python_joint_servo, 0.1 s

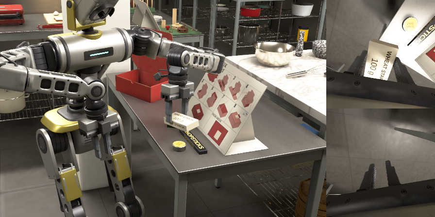R joints 107 47 -114 127 -92 69 -102, 359 -149 944, 8 7 -99, 0 100 7, 24. L joints 69 46 -63 126 -99 102 -105, 363 150 983, 9 -7 -99, 0 100 -7, 59. Torso joints 423. Base. Camera 1349 -749 1583, -70 59 -39, 64 77 2
right.servo_j([1.860, 0.825, -1.991, 2.213, -1.606, 1.207, -1.772])
right.gripper.move(0.024)
left.servo_j([1.199, 0.811, -1.102, 2.204, -1.735, 1.783, -1.841])
left.gripper.move(0.059)
torso.move(0.423)
base.move(0.000, 0.000, 0.000)

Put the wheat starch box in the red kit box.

right.servo_j([1.860, 0.827, -1.991, 2.214, -1.608, 1.206, -1.771])
left.servo_j([1.200, 0.811, -1.101, 2.206, -1.734, 1.784, -1.839])
left.gripper.move(0.050)
base.move(-0.043, -0.003, 0.117)
